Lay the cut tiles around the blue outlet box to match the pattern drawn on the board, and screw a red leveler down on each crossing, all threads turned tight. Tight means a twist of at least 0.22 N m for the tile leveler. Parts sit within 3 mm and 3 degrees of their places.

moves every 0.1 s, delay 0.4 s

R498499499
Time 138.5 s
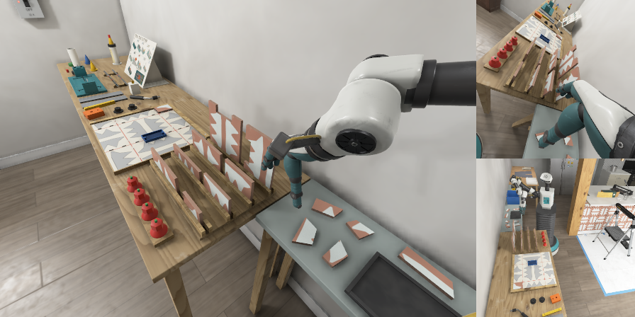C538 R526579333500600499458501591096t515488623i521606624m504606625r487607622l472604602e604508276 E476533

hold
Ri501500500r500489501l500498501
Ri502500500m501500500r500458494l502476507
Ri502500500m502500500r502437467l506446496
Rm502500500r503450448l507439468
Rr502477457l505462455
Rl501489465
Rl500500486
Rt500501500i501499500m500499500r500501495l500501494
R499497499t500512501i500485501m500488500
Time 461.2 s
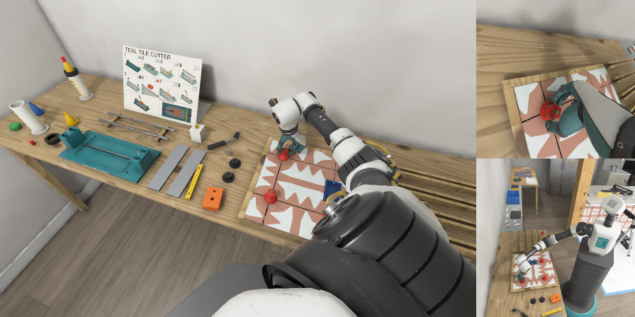C550 R546663397475596487585528545039t515519624i524573625m506574625r490540566l479539559e571596321 E460550

Rt500504500i500496500m500497500
Rt500504500i500496500m500500499
Rt500499500i500496500m500500499
Rt500502499i499500500m500497499
R499499499500506500500t500507498i499498499m500494499r500500499l500500499
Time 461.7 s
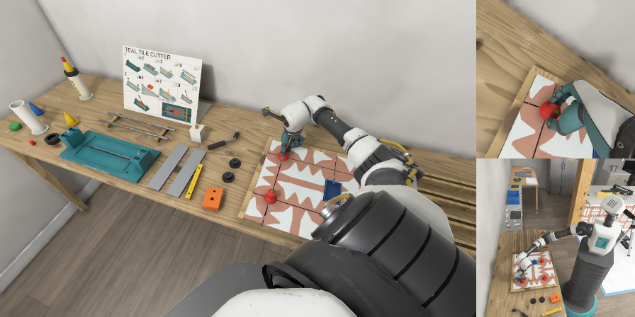C550 R546663397486596476548528583030t515525625i524569625m506569626r490540566l479539559e578592318 E460550

R500499498500526500500t501513497i499495498m500493498r500500497l500500497
R501499497500548500500t501513497i499494499m500493498
R501498497501560500500t502513497r500500497l501500497
R501498497500563500500t503514497i499494499m500493498r500500497l501501498
R500498497500563500500l501501498
R500498497500564500500r500500497l500500498
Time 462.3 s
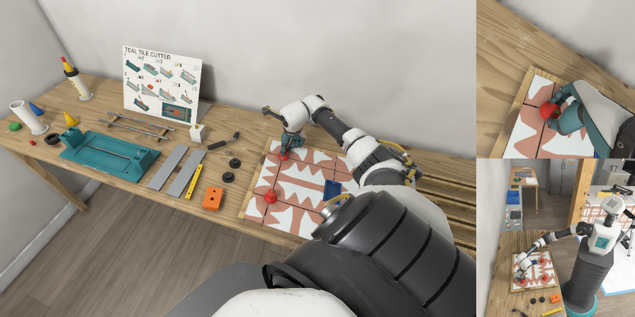C550 R546663397483596478559528575026t514526624i524567625m506567625r490540565l479539558e577593319 E460550

R499499496500564500500l500500498
R499499497500563500500r500501497l500500498
R498499497500562500500
R497499497500563500500l500501498
R497499497500564500500t505514496r499501498
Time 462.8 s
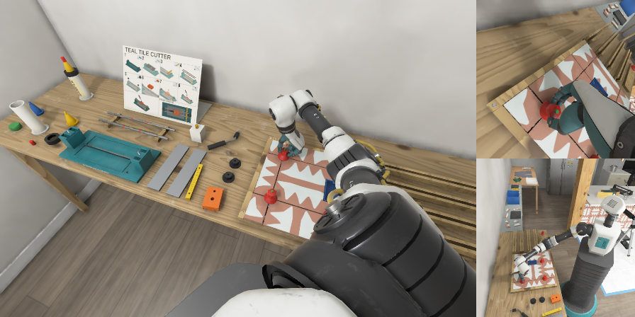C550 R546663397472596505595528484025t513527624i524566625m506567625r490540560l479540554e564597324 E460550

R497499498501563500500
R497499498501563500500
R498499499501564500500r500502499l500501500
R498499500501564501500
R498499500501562500500
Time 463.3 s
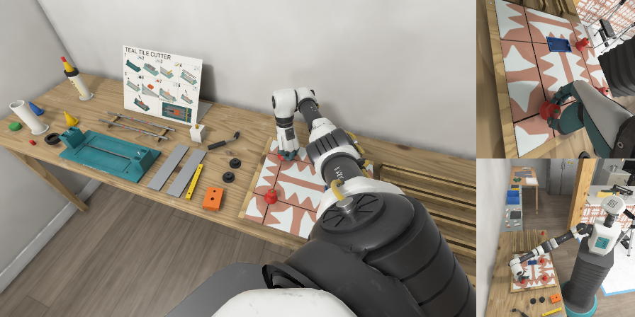C550 R546663396491596526530527409025t514527624i524566625m506567625r490541557l479541551e553592332 E460550

R499499500501561500500
R499499500501559500500
R500499500502557500500
R500499500502556500500
R500499500501554500500
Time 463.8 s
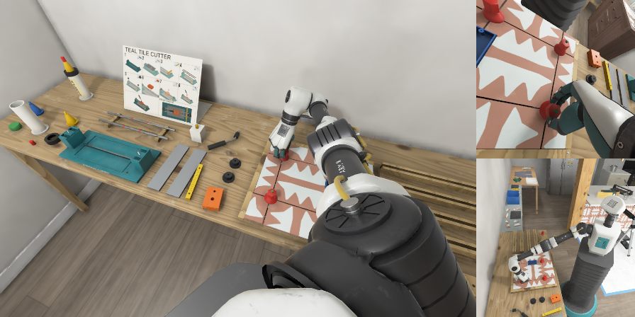C550 R546663397519596519433527430025t515527624i524566625m506566625r490543556l478542551e554588334 E460550

R500499500501552500500
R500499500501550500500
R501498500501548500500
R501498500501546500500
R500498499501538499500t502508498i499497499m500496499
